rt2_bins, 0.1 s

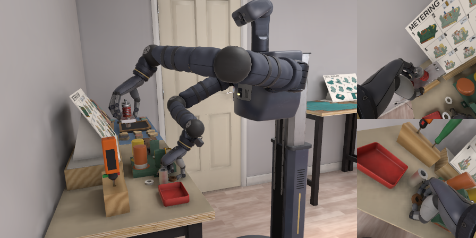R 475 95 -4, 0 0 -100, 100 1 0, 16, tips 17 25 107, 17 68 107, 6 45 62, -10 43 56, -22 42 50. L 625 106 273, 0 0 -100, -100 -1 0, 38, tips 16 -21 124, 21 -74 126, 4 -74 126, -13 -74 122, -28 -70 109. Base. Camera 644 990 426, -22 -95 -20, -97 23 -5

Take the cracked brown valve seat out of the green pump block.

0 128 128 129 128 128 128 204 127 127 128 128 130 128 128 128 128 128 128 128 128 128 128 128 128 128 128 128 128 193 128 128 128 128 128 128 128 128 128 128 128 128 128 128 128 128 128 128
